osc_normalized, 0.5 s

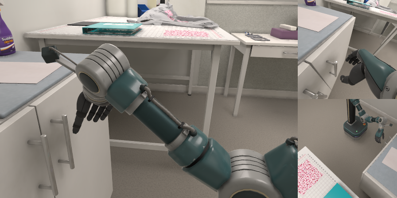R 679 -351 799, 43 1 -90, 3 -100 1, 52, tips 15 13 124, 21 80 125, 4 80 125, -12 81 122, -27 83 109. Camera 456 111 1079, 11 -91 -41, -99 -12 2

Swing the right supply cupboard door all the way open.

[0.021, -0.001, -0.025, -0.004, 0.007, 0.020, -0.08, 0.000, 0.000, 0.000, 0.000, 0.000, 0.000, 0.000, 0.000, 0.000, 0.000, 0.000, 0.000, 0.000, 0.000, 0.000]
